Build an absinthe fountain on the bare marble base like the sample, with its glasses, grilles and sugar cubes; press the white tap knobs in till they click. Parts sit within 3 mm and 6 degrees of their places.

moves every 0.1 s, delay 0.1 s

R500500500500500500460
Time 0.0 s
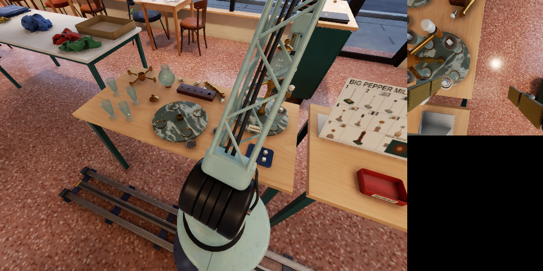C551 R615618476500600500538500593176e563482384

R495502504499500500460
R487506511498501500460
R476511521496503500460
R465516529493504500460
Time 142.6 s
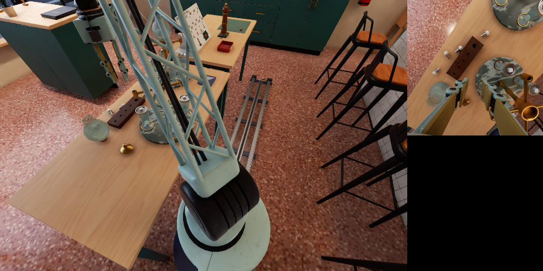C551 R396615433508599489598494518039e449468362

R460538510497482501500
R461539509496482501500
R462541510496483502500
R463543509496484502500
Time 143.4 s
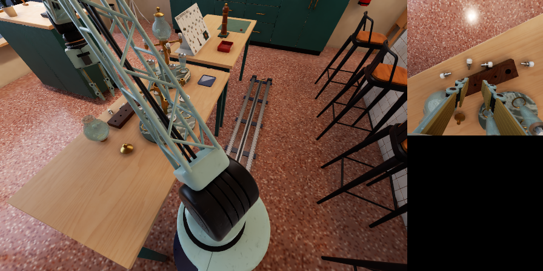C551 R364647440517597482579498561039e419502381

R478528506499494502500
R486518504500497502500
R491512502
R496505500501499501500
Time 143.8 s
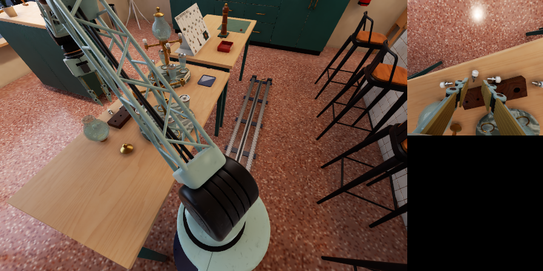C551 R355658442518597481573500569039e411516385

hold
R500500500
hold
hold
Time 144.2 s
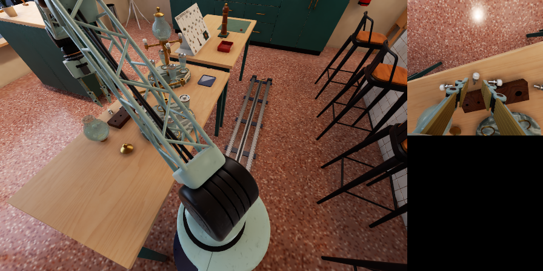C551 R354659443518597482572500569039e410516386

hold
R500507501500504501500
R500514501500508500500
R501523501500509500500
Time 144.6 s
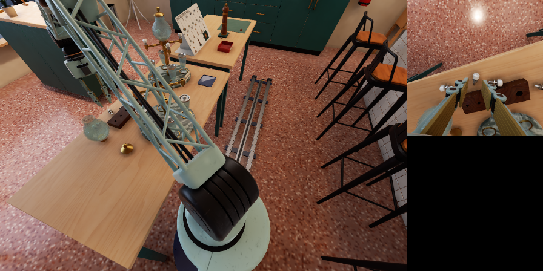C551 R354661443516597482574500567039e410516386

R500526501500507500500
R501525501
R500521501
R500514500
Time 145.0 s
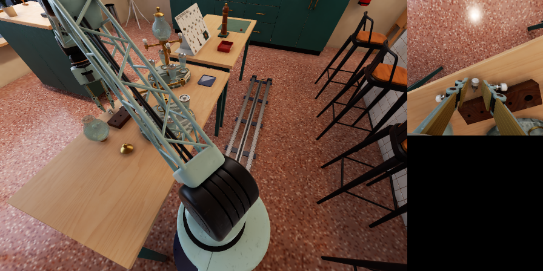C551 R354671443516597480580500561039e409522389

R500510500
R500505499
R500501500
hold
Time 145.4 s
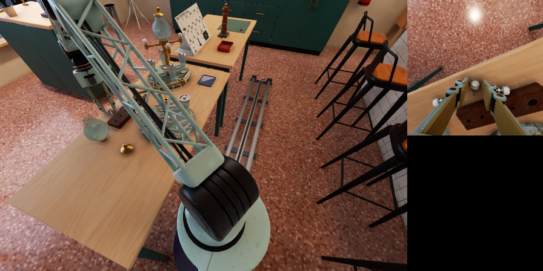C551 R354674443515597480580500561039e408525390

R500500500500500500470
hold
R500500500
hold
hold
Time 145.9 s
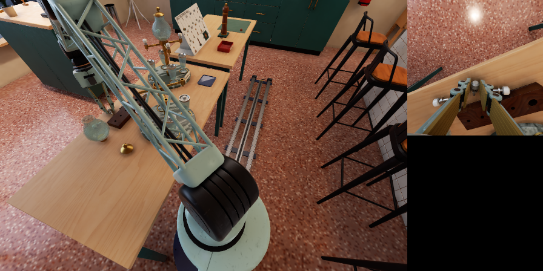C551 R354674443515597480580500561023e408524390

hold
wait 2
R500490500
R501479500500500501500
R507467500497497502500
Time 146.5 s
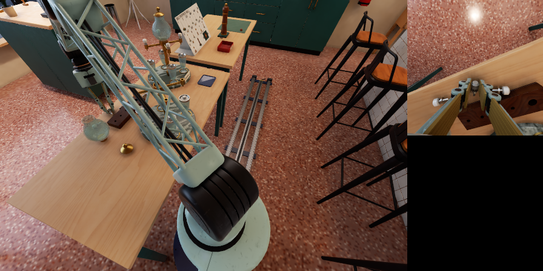C551 R354674443515597480580500561022e408524390

R515463500492494504500
R524459501488492507500
R529457502485490510500
R531458502484488513500
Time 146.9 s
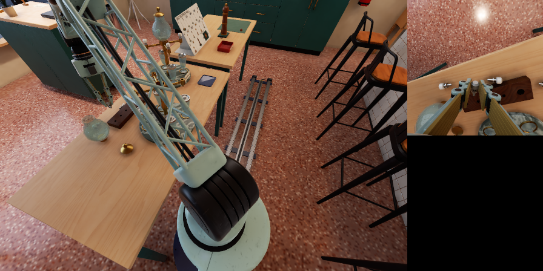C551 R359659443511596474575509566022e416515390

R530460502484488515500
R530461501486488517500
R528462501487488519500
R528464501489488522500
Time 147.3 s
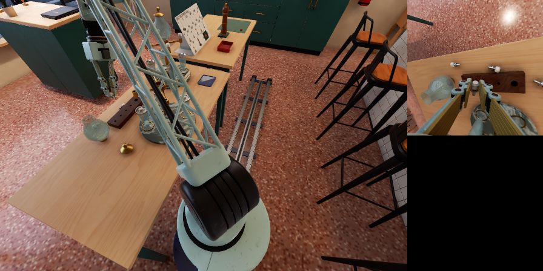C551 R371642444497591458558536573022e432506395

R528466502490489524500
R529466502493490525500
R529468502495491526500
R529470501498492527500
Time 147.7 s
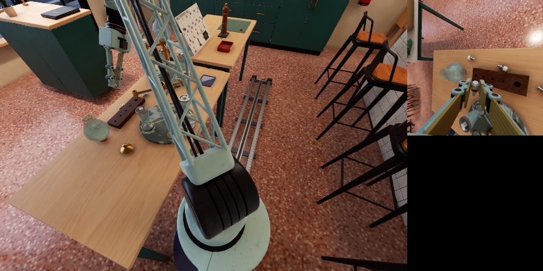C551 R383628444477581446531558575022e449499399

R530472502500493528500
R531473502502494528500
R533474502505495527500
R535476502507497526500
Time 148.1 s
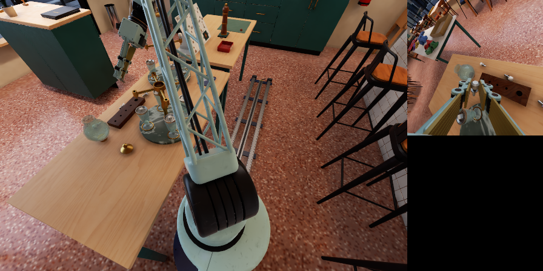C551 R395616445454568444499563578022e467492401

R536478502509498526500
R538482503511499525500
R539485503513499523500
R542488503515501521500
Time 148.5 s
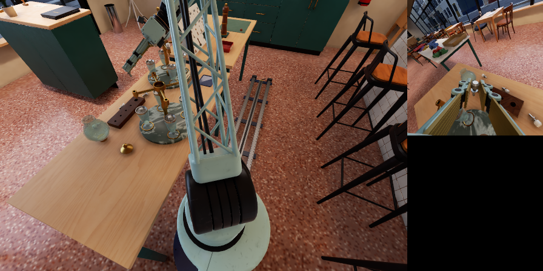C551 R409608446432554451476547585022e485485399

R543491503515501520500
R543492502515502518500
R540494503514502515500
R535496502512502511500
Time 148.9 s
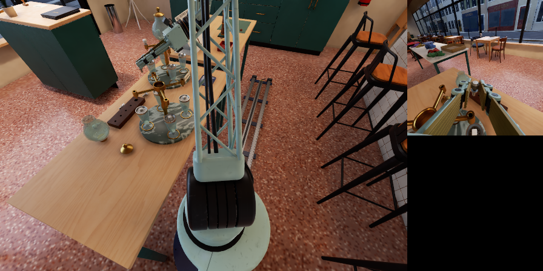C551 R426603447416541464469519593022e502481398

R528499502509501507500
R518503501505500504500
R509506500503499502500
hold
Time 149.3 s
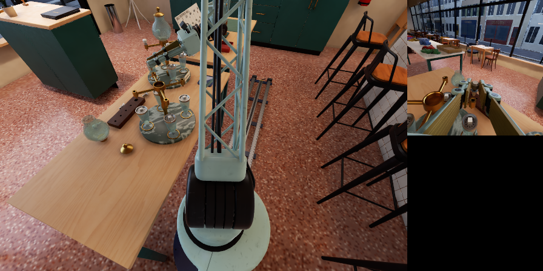C551 R438603448410535472471502596022e512481398

R500502500
hold
hold
R500501500
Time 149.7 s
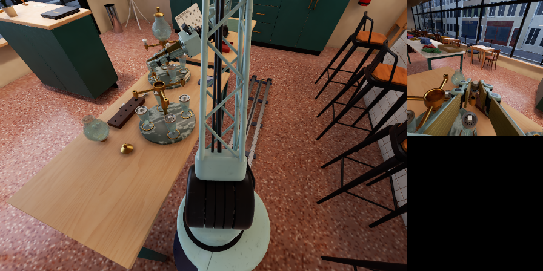C551 R439604448411535471470500595022e512482399

R500503501
R500505501
R500506500500500499500
R500506500
